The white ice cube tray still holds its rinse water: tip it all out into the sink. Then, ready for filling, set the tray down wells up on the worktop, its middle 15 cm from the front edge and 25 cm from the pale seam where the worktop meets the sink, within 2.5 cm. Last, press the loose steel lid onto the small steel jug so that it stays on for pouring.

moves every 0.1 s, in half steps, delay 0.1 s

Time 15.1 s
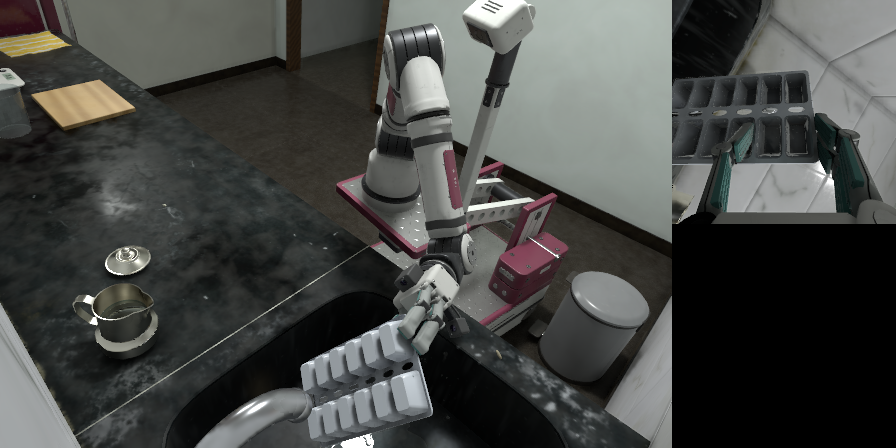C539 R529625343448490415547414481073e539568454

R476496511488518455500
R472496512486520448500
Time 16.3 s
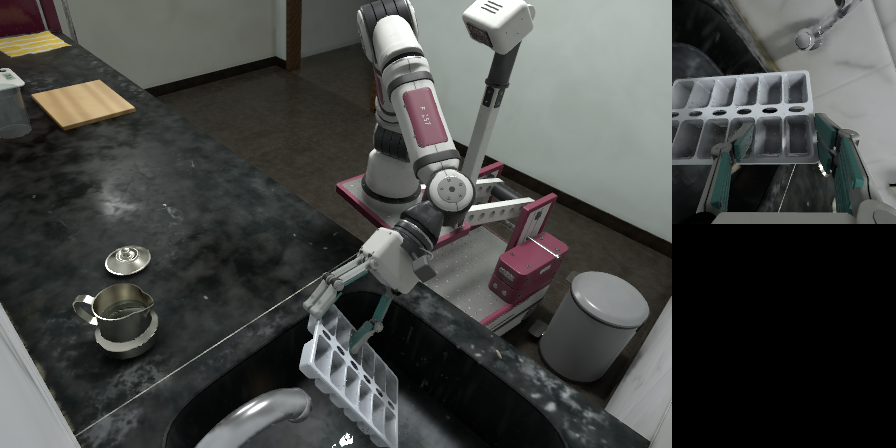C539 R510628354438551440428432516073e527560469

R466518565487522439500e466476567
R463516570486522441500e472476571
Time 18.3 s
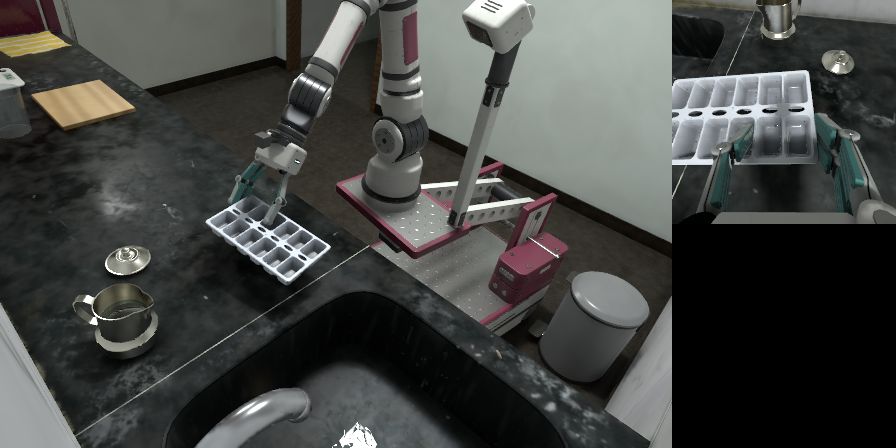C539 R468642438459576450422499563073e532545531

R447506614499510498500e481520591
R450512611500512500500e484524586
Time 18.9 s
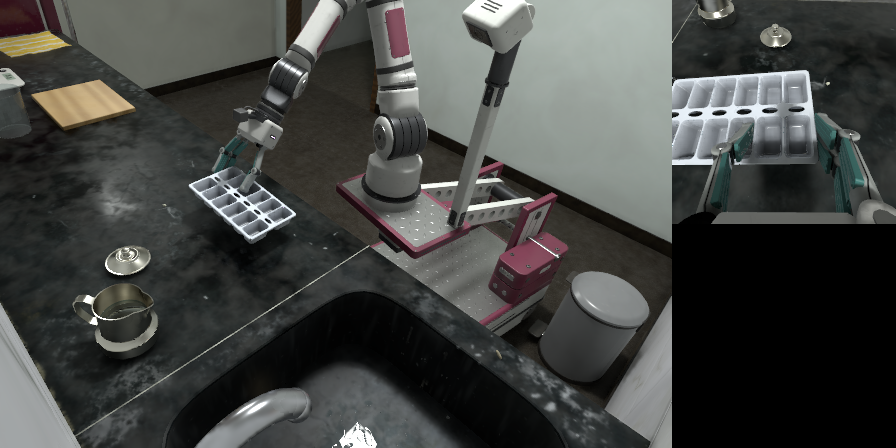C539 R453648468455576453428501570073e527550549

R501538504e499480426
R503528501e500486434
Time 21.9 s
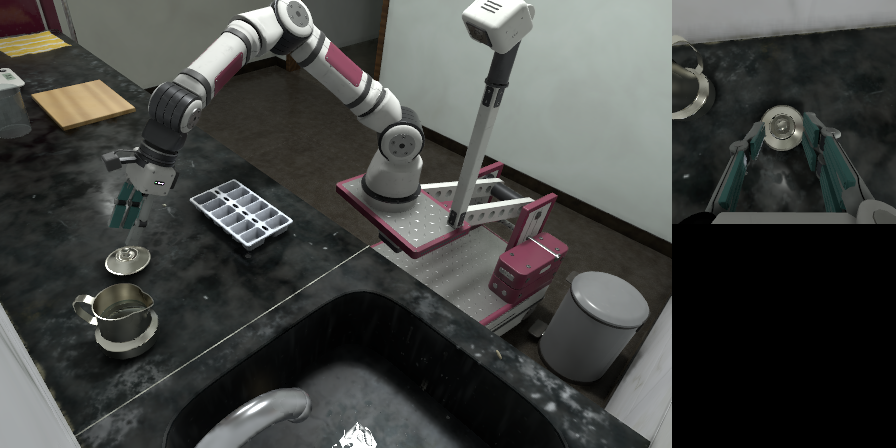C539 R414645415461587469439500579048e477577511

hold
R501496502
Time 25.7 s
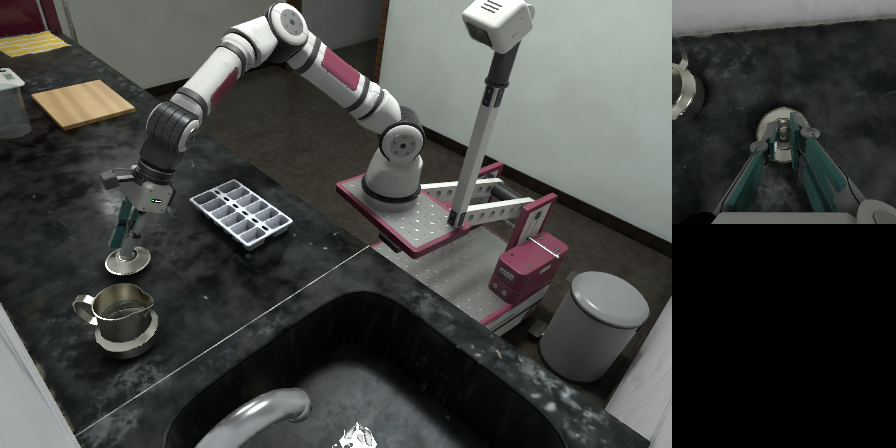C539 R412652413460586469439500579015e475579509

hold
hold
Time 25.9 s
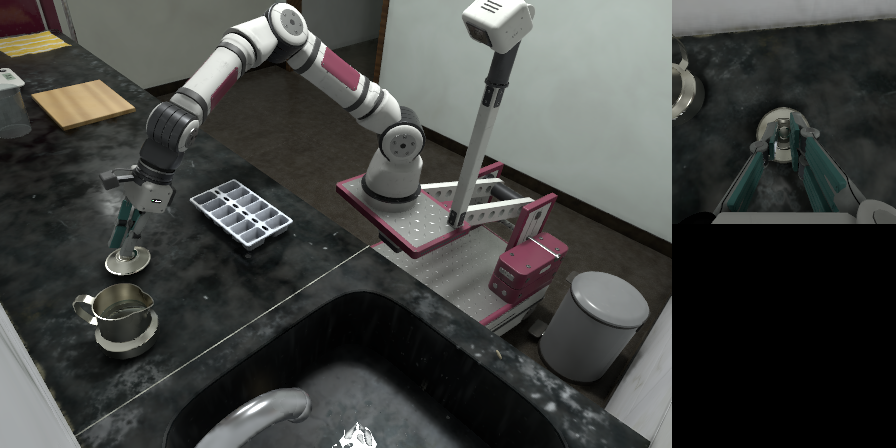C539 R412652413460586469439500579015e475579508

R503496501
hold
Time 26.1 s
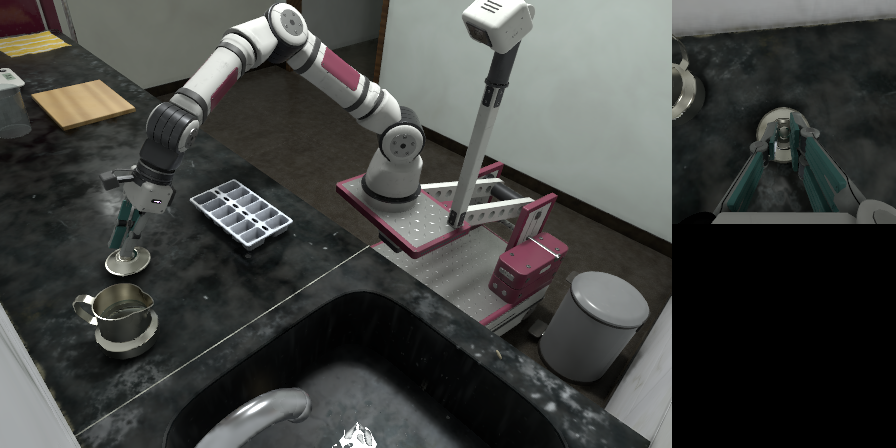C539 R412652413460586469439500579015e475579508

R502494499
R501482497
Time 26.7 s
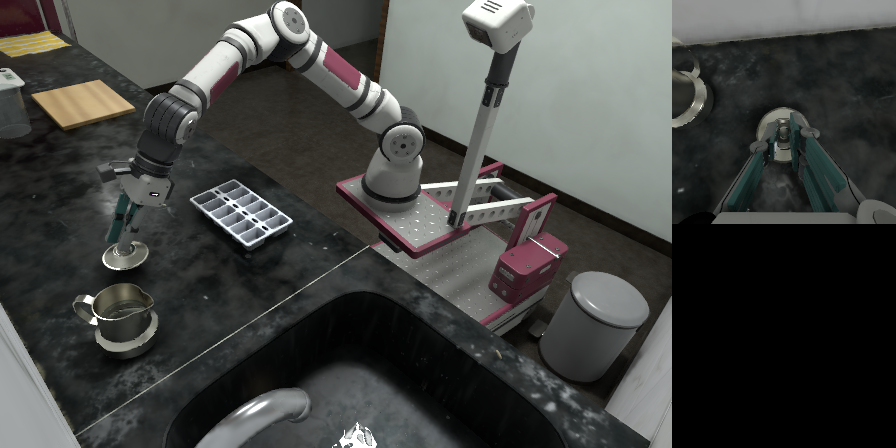C539 R412646412460586469439500579015e477578508

R504424463497492503500
R505428447496488506500
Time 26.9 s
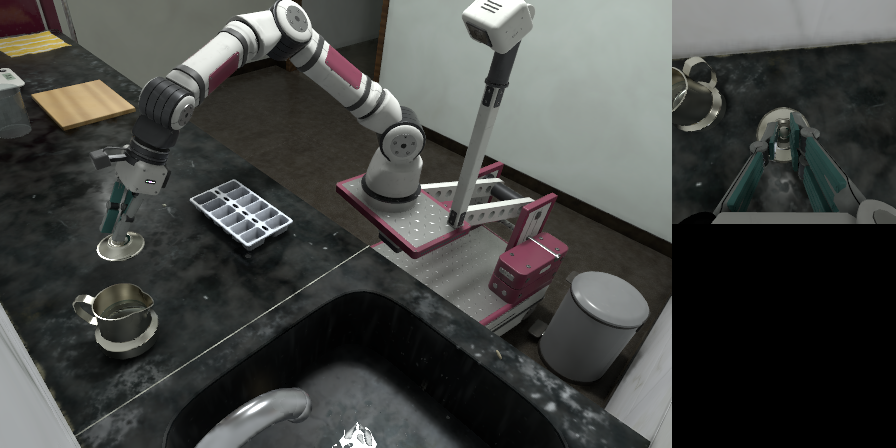C539 R413638409460586468437500578015e478577506

R505436437494482506500
R506452434494480506500
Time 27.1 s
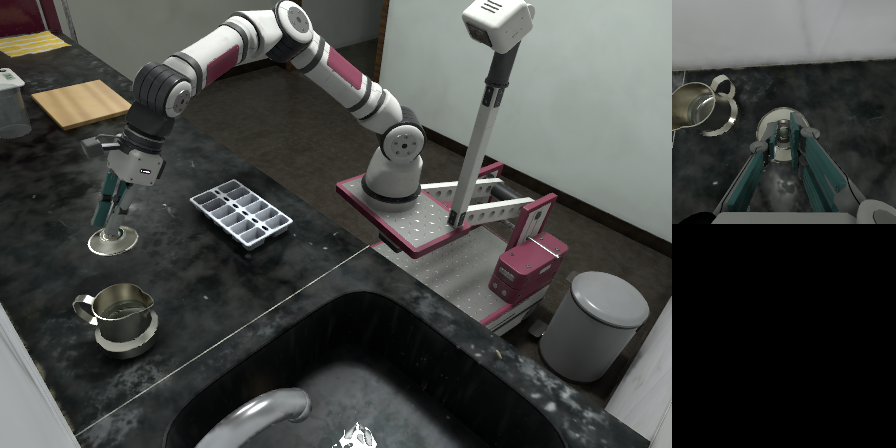C539 R413630403461585465434500575015e478577503

R505462437494482506500
R505472449494486506500
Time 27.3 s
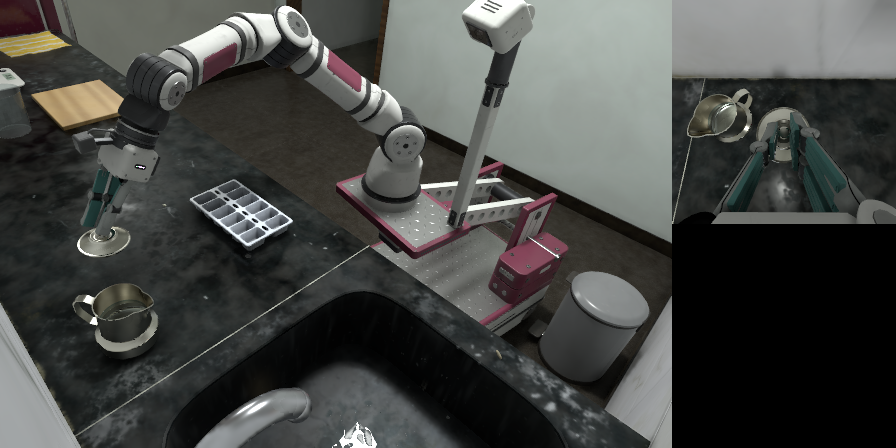C539 R414625396462584460429501570015e478579498

R503480467496490506500
R503488484497494503500
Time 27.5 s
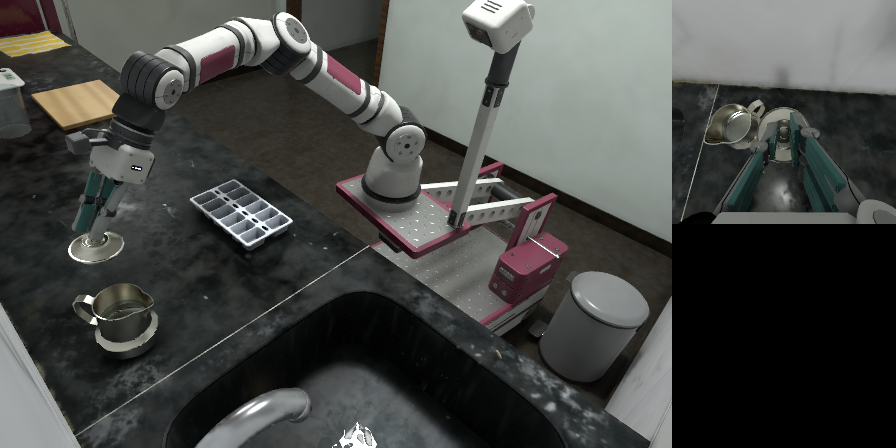C539 R414622389462582456424500565015e478581494

hold
hold
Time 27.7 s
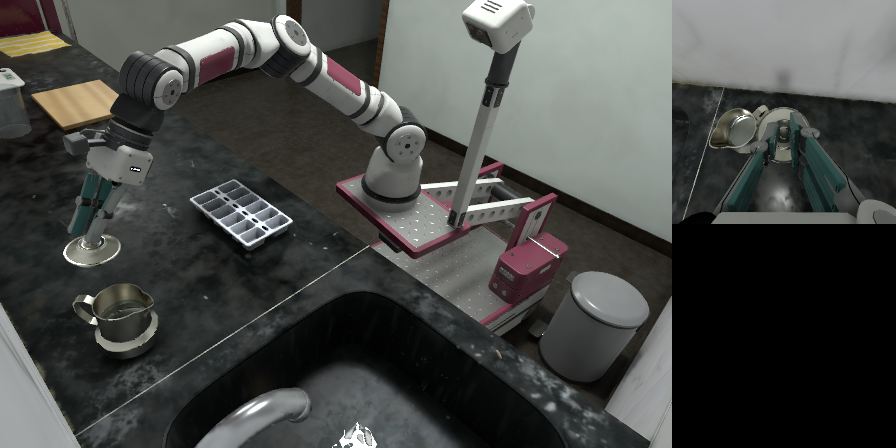C539 R414621388463581455423500564015e477581493

hold
hold
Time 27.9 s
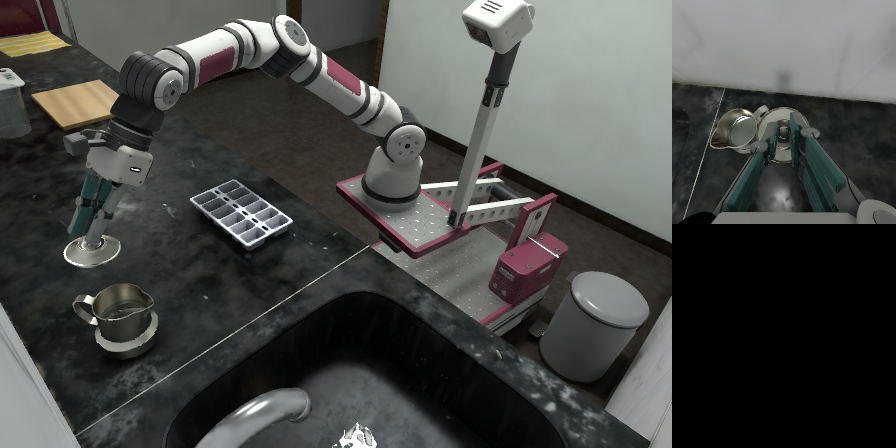C539 R414621388463581455423500564015e477581494

R509498490498500501500
R521500476497500503500e500502489
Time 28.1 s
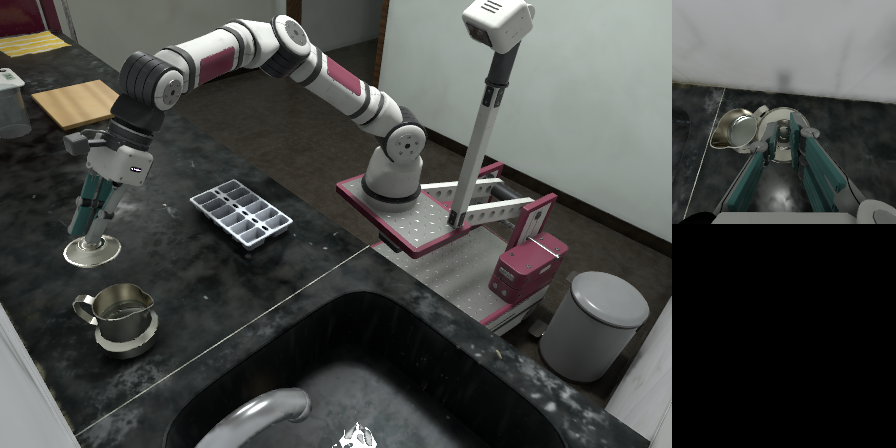C539 R414621388463581455423500564015e477581494

R531502462497500503500
R537502455497500503500
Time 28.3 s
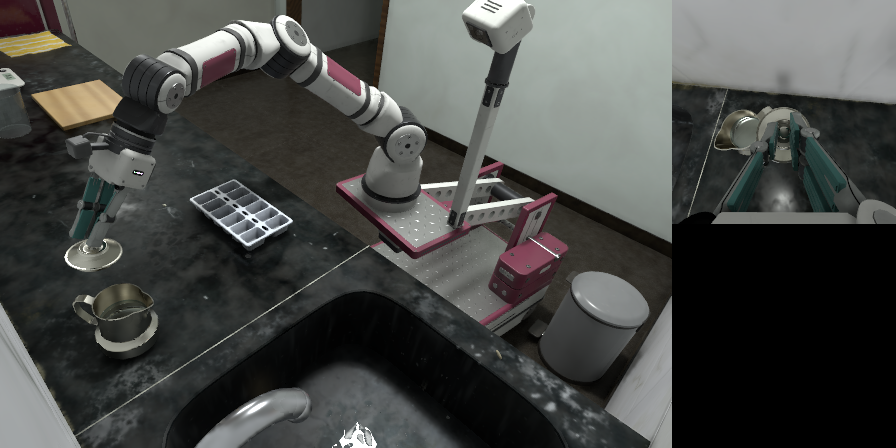C539 R416622385462580454423500564015e478582493

R538504453495500504500
R540504452495500504500
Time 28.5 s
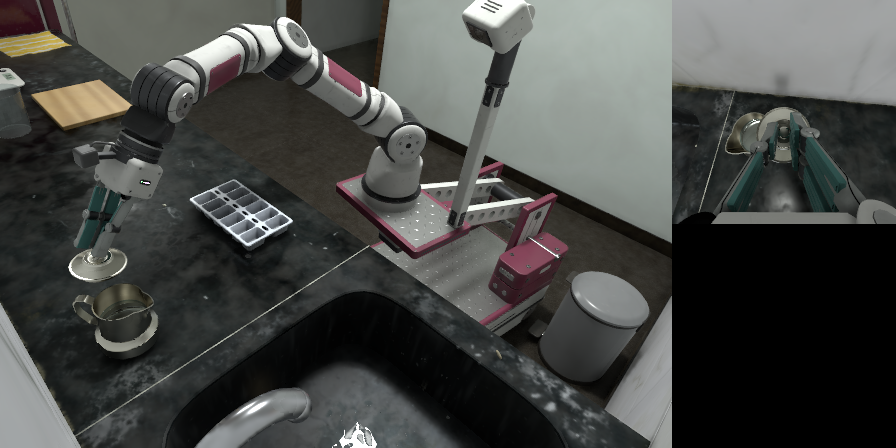C539 R421623379461579453423500564015e480581488

R534506458495500504500
R530508464
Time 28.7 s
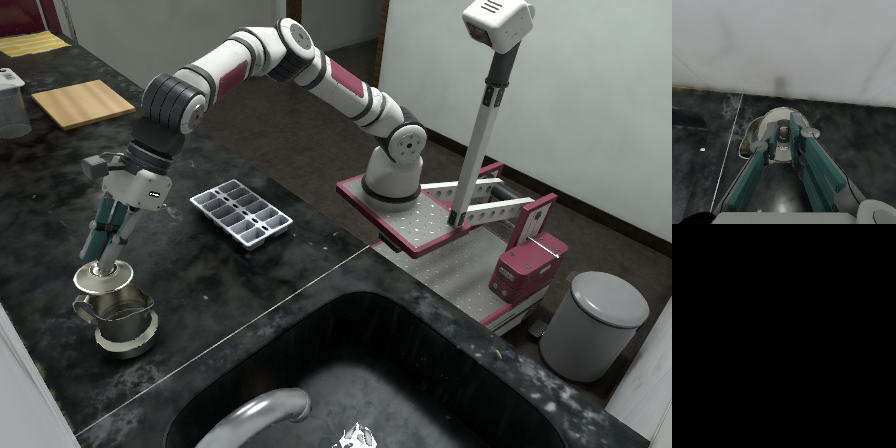C539 R425624374460578451423500564015e481581486

R518512479
R508514493498498501500
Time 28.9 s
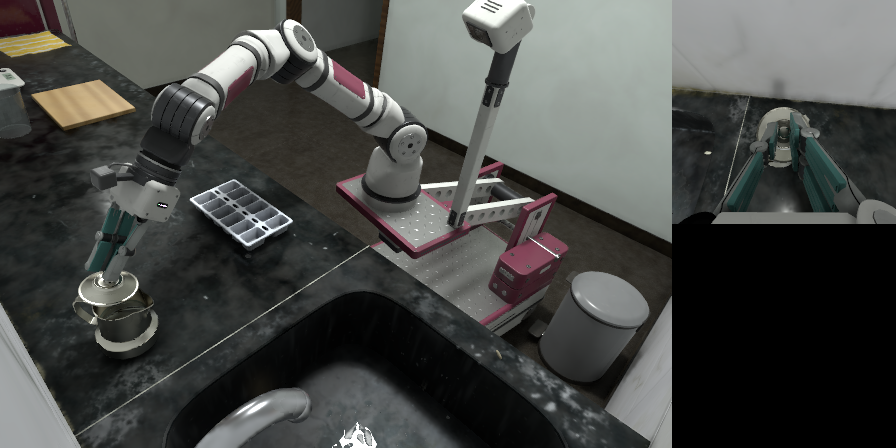C539 R428626370459577451423500564015e482581483

R503514501
R504510505
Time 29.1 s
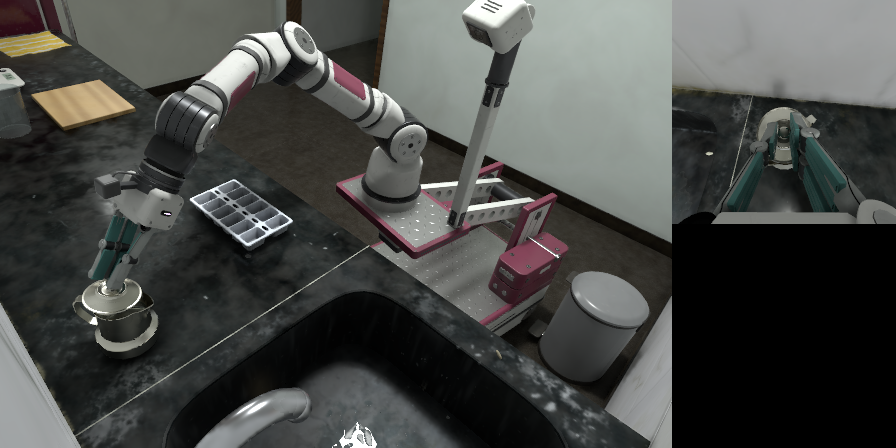C539 R428628370459576450423500563015e481581484

R507506508
R508500510
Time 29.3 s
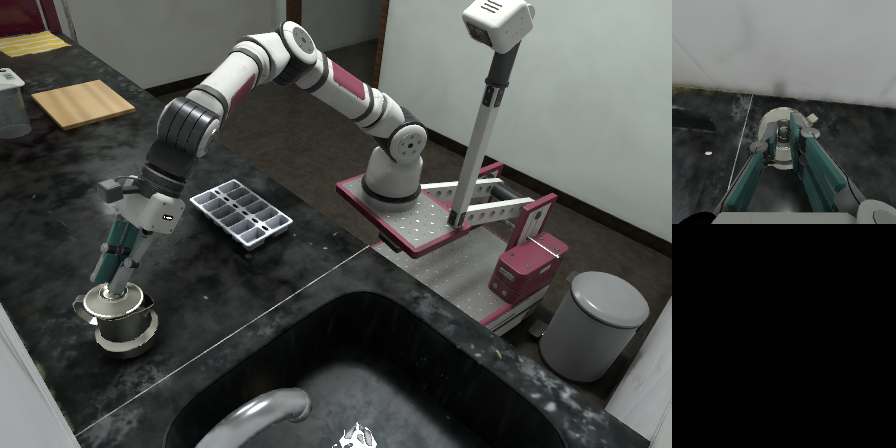C539 R429629370459576450423500563015e482581485

R508500510502500499500
R507500508504500499500
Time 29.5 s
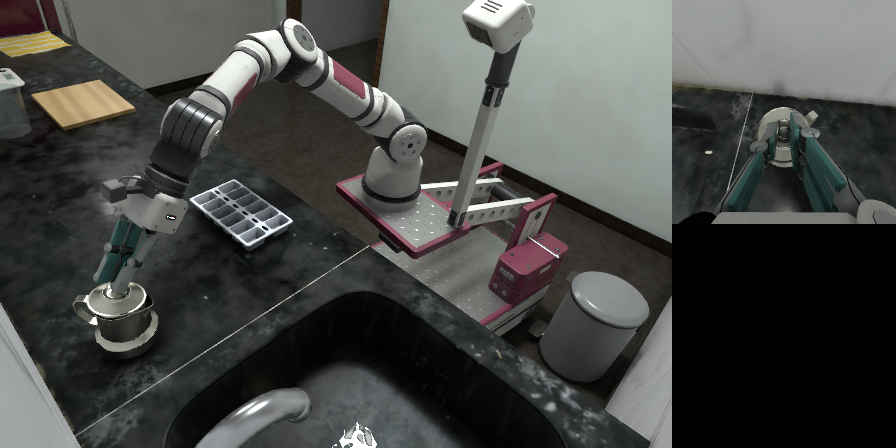C539 R430629371459576450423501563015e482580486

R502500506507500495500
R501500502512500492500
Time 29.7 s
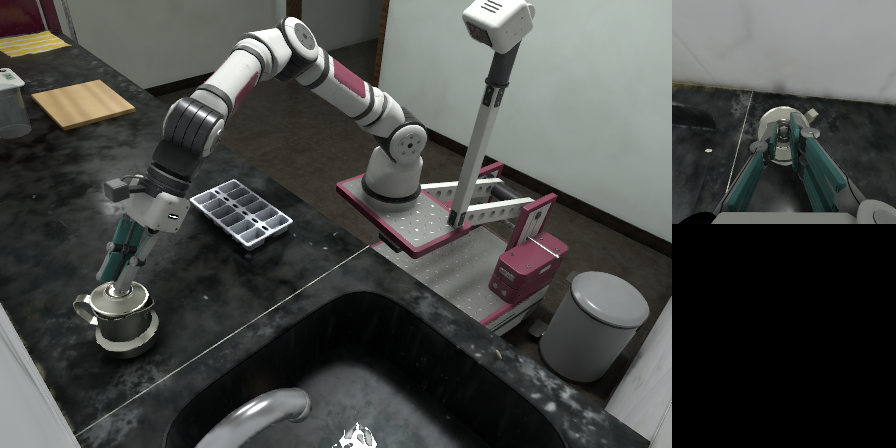C539 R430629372459577450423500563015e482580486

R497502499513502489500
R499504496513502489500
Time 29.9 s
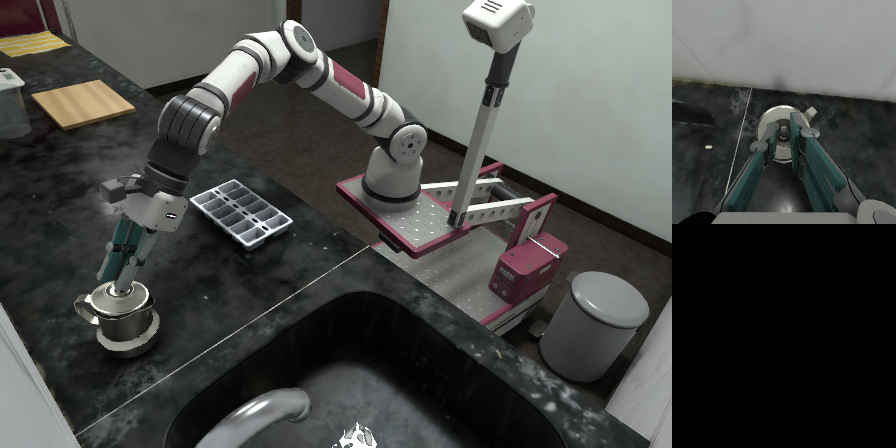C539 R430629372463581455423500564015e481583482

R499506498512500492500
R501508497508500493500
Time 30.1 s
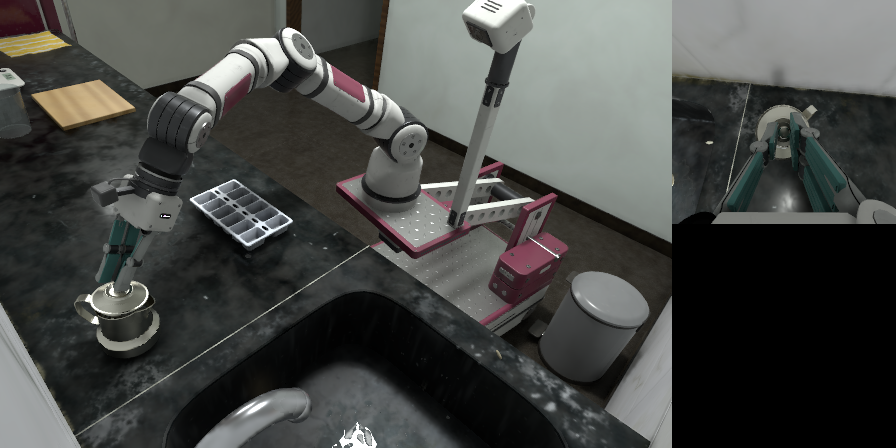C539 R429630371466584458423500564015e481585478

R504508499507500495500
R504508499
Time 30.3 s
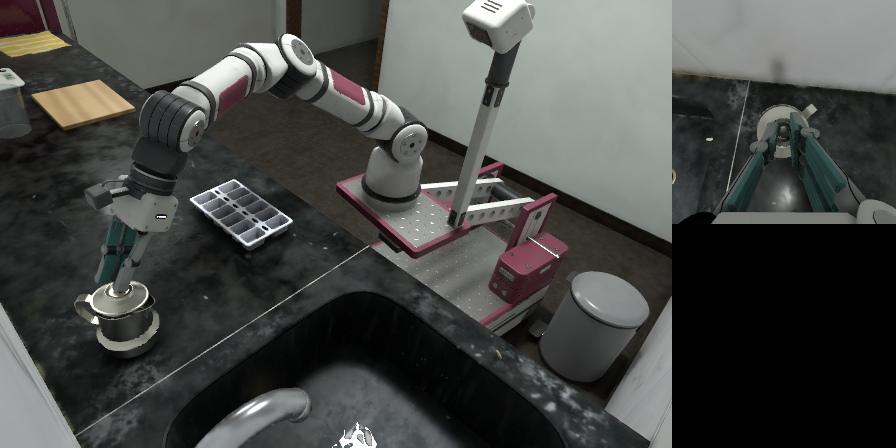C539 R429630371467585460423500564015e481586477

hold
hold
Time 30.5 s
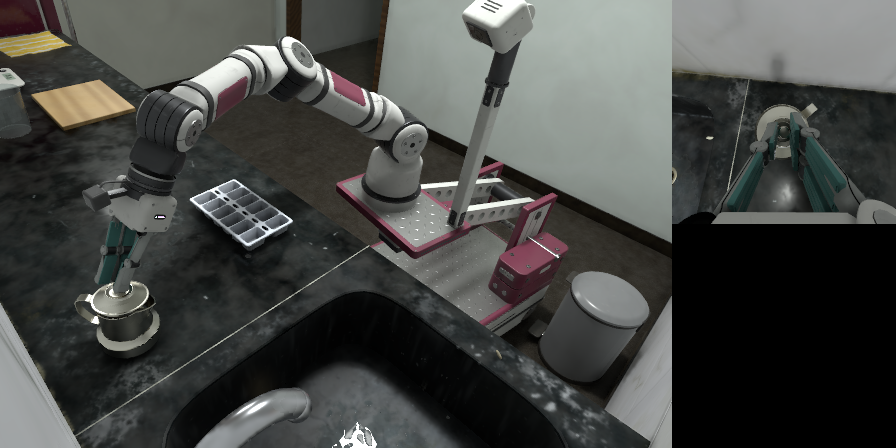C539 R429630371467586461423500564015e482587476

R504512499
R504518499
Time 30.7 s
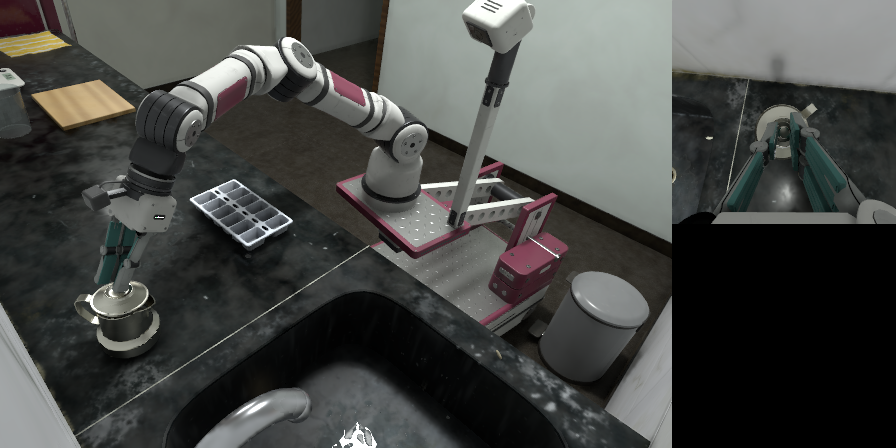C539 R429630371467586461423500564015e482587476

R506524500
R506526500
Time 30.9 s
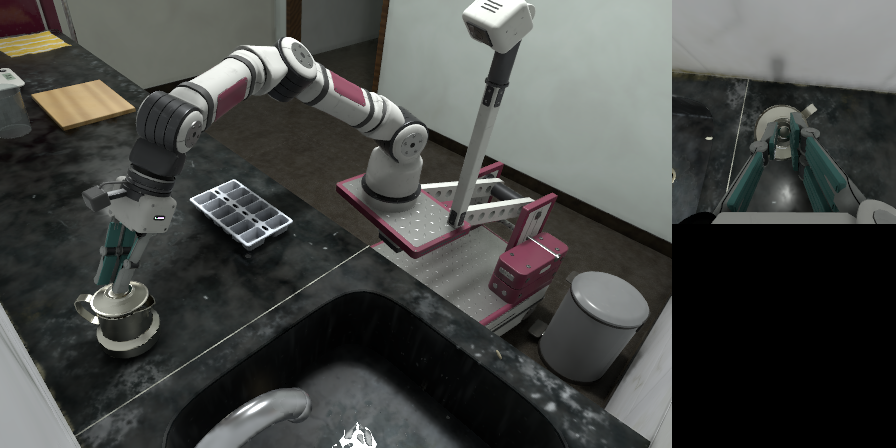C539 R429631371467586461423500564015e482587476

R506530500
R506532498
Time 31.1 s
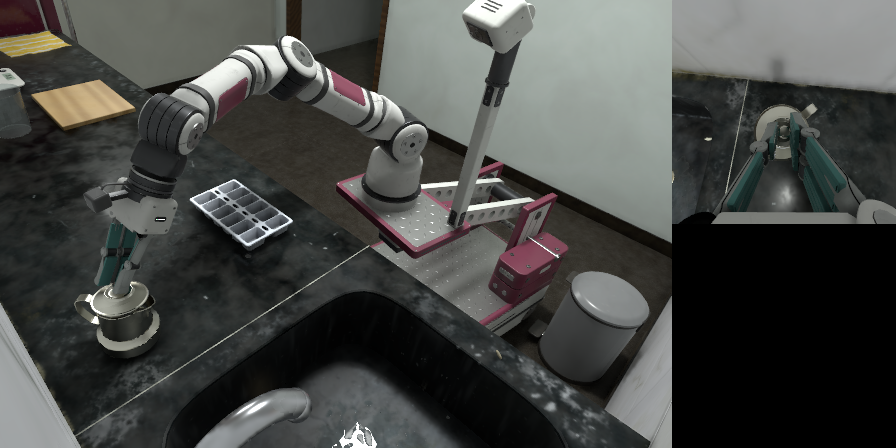C539 R429631371466585460423499564015e482586477

R506534498
hold
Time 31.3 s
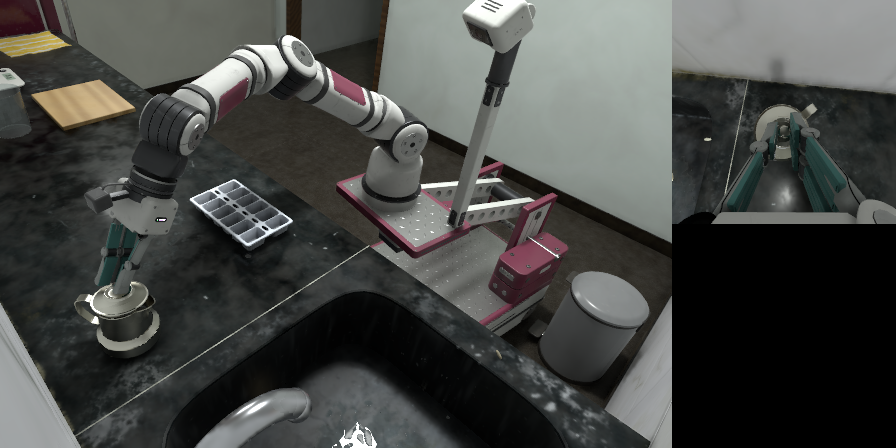C539 R429631371466585460423499564015e482586477

R506534498502498495500
hold
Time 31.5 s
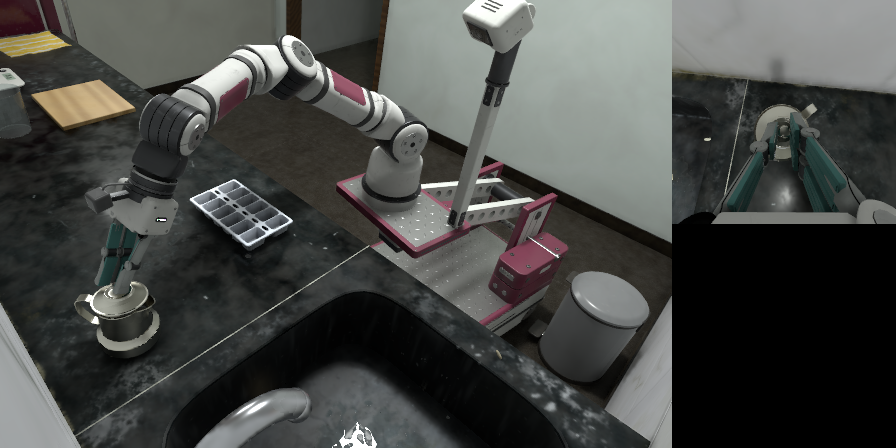C539 R429631371466585460423499564015e481586477

hold
R506542498
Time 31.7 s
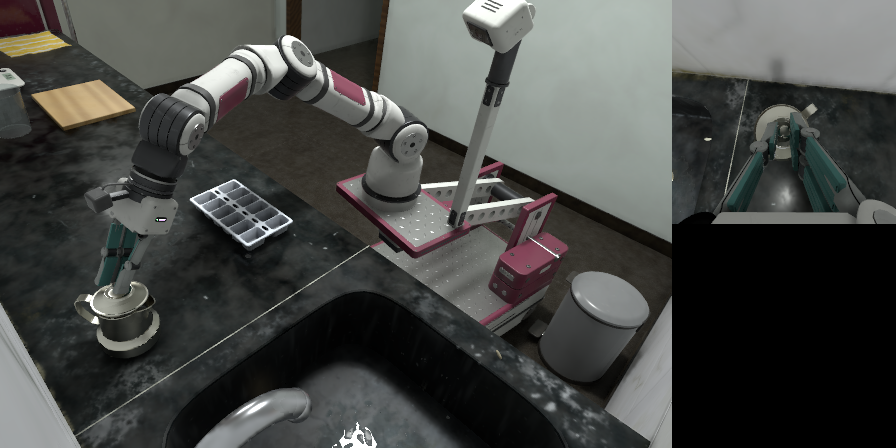C539 R429631371466585460423499564015e481586477

R506550498e485520501
R506556498e484522502
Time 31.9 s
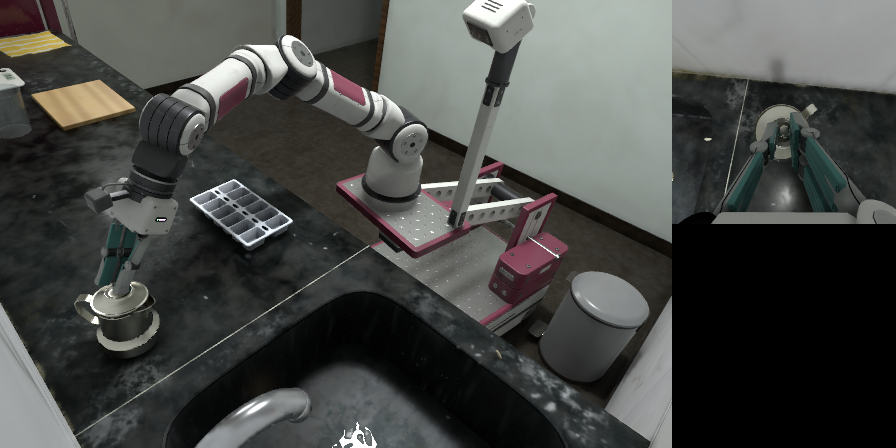C539 R429631371466585460423499564015e481586477

R506562498
hold
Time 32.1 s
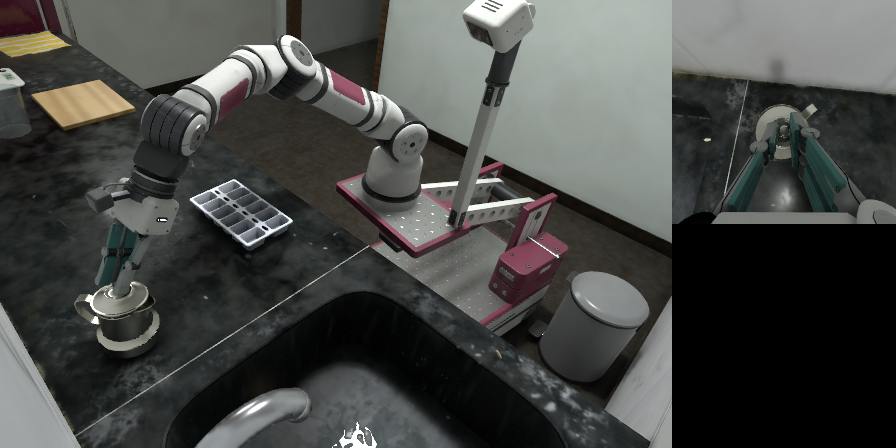C539 R429631371465585460423499564015e481587478

hold
hold
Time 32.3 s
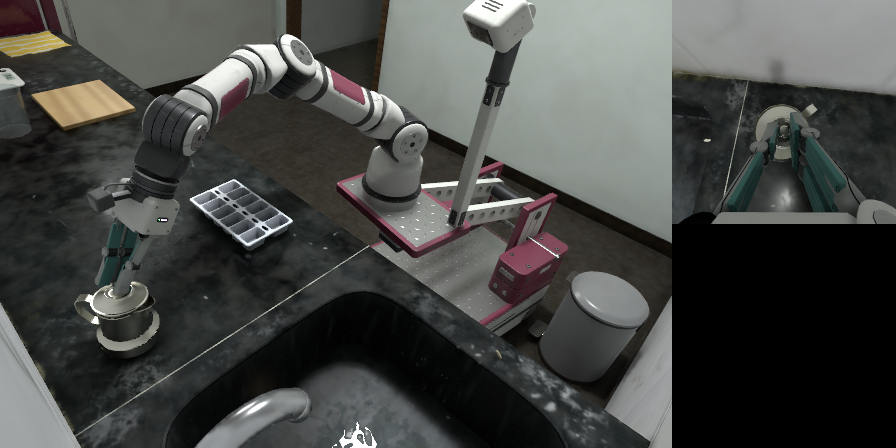C539 R429631371465584459423499564015e481586478

R504544499
R504528499
